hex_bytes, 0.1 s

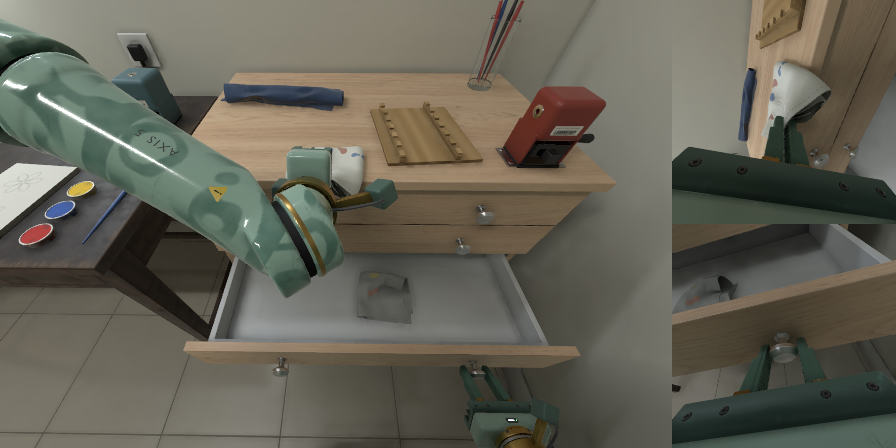R 288 592 93, 1 53 85, 100 -1 -1, 34. L -25 255 312, 6 41 91, -3 91 -41, 4. Base. Head 0 50. Camera 1107, 0 77 64, 100 0 0

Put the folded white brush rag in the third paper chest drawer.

800800800800800800C7E8008008007F88027FDF72800800800800800
